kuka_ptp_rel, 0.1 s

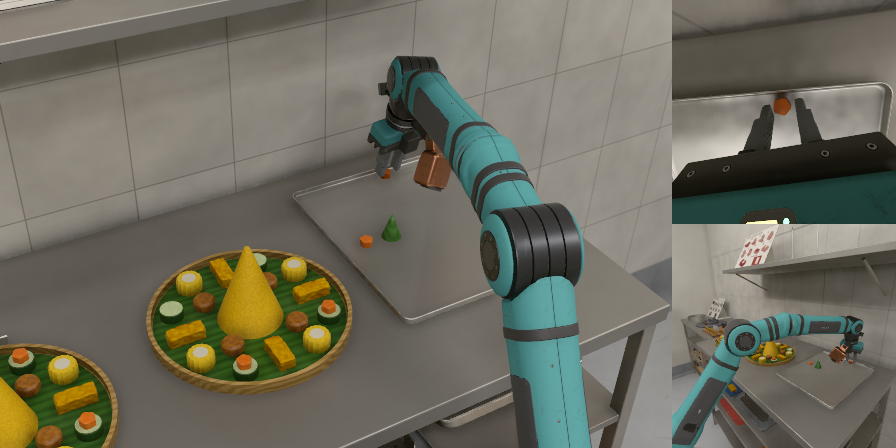R joints 9 30 66 6 69 154, 1000 -127 29, 25 7 -97, 26 -97 0, 29. Base. Camera -423 566 1023, 75 -31 -58, -37 -93 2

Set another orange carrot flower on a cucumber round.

; hold
